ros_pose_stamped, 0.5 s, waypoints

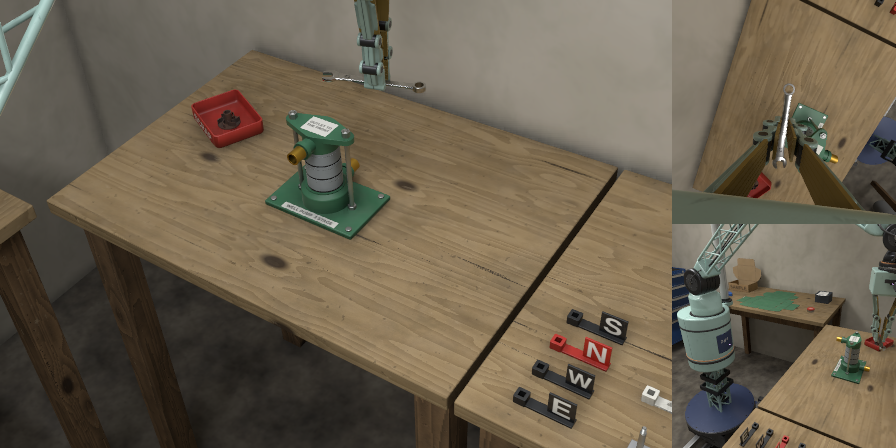R 956 -42 221, 2 1 -100, -96 -26 -2, 12. Camera -51 -754 997, 58 48 -66, 58 -81 -8
pose: {position: {x: 0.9556, y: -0.0423, z: 0.2208}, orientation: {x: -0.795, y: 0.607, z: -0.003, w: 0.009}}
gripper: {position: 0.0118}

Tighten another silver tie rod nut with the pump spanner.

pose: {position: {x: 0.9614, y: -0.0726, z: 0.2061}, orientation: {x: -0.958, y: 0.286, z: 0.001, w: 0.010}}
gripper: {position: 0.0000}
